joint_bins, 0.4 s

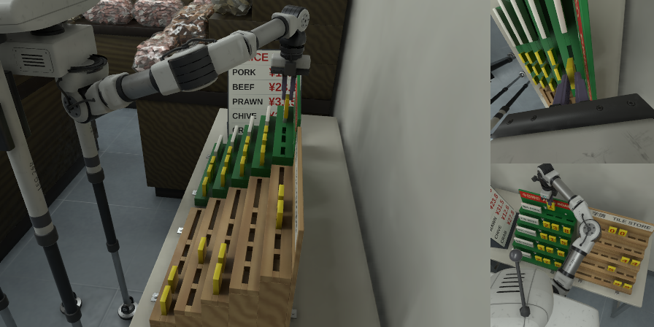R joints 22 113 -87 78 -69 97 -32, 779 192 343, 1 0 -100, 100 0 1, 11. Torso joints 686. Base. Camera 761 -900 783, -8 84 -54, 99 11 3

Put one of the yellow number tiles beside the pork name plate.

125 118 120 136 120 116 135 0 128 128 128 128
